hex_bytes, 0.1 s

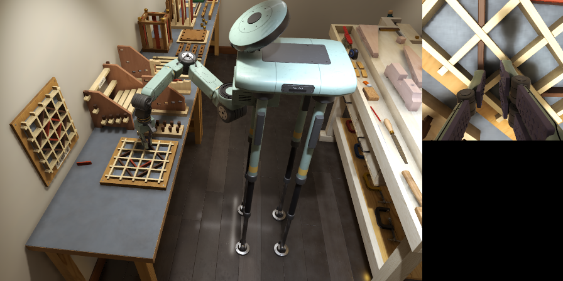R -329 1069 1148, -4 100 -2, -75 -4 -66, 17. Base. Camera 1133, -1 68 74, 100 1 0

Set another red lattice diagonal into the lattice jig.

75A9218097D77E3700DAC800800800
